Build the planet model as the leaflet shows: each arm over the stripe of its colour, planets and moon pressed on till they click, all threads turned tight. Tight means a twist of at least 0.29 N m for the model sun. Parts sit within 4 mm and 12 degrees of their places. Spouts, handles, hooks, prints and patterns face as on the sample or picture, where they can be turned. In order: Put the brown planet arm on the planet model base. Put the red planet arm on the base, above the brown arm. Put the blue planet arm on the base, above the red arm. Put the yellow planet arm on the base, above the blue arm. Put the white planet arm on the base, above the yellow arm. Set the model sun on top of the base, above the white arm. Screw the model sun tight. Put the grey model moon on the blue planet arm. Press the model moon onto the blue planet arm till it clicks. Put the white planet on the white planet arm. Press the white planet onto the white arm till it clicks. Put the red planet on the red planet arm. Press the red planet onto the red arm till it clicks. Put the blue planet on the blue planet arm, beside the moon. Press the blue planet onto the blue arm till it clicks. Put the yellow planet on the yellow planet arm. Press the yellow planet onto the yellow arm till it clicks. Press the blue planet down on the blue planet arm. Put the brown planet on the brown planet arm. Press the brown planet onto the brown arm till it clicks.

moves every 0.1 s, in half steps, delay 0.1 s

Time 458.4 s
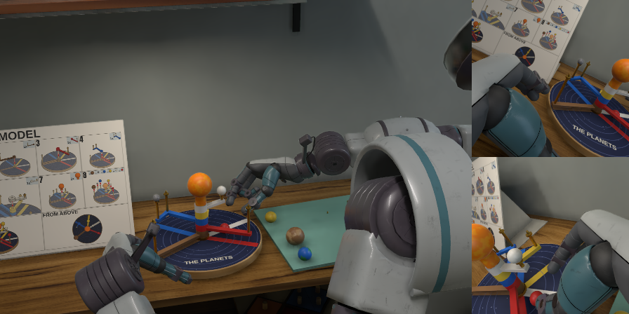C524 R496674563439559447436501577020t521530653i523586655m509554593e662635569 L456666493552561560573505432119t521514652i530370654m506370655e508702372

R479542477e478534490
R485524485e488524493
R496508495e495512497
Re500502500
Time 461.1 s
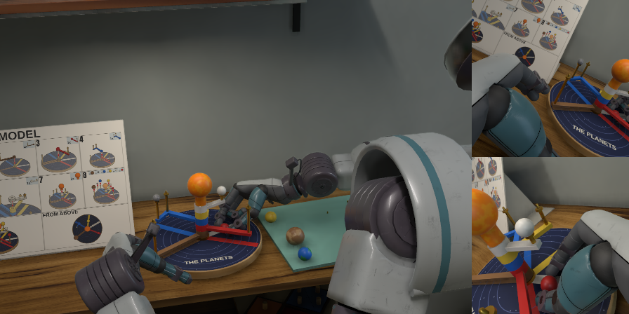C524 R488683556439559447436501577011t523535653i524578655m509554593e654646566 L456666493552561560573505432119t521514652i530370654m506370655e508702372

Rt498502500i500498500
Rt498504499i500497499m500500499
Rt499507498i501494498m500500496
Ri501494498
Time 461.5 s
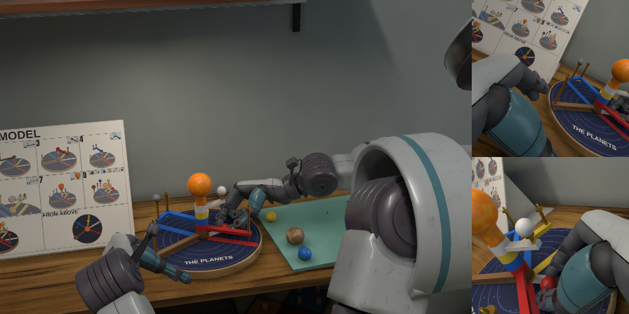C524 R489683556439559447436501577009t523536654i524577655m509555592e654646566 L456666493552561560573505432119t521514652i530370654m506370655e508702372

Rt499508498i501493498m500500496
Rm500500496
Rm500500496
Rm500500496
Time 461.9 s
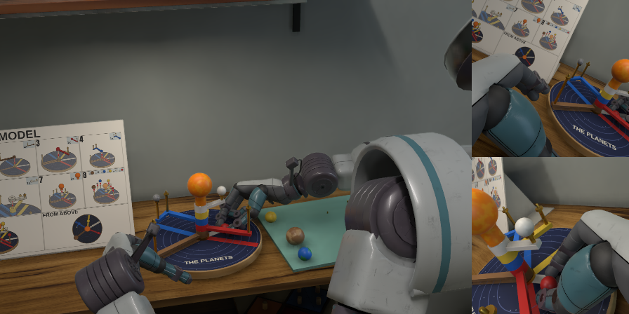C524 R489683556439559447436501577009t523536653i524576655m509555586e654646566 L456666493552561560573505432119t521514652i530370654m506370655e508702372

hold
Rm500500496
hold
Rm500500496
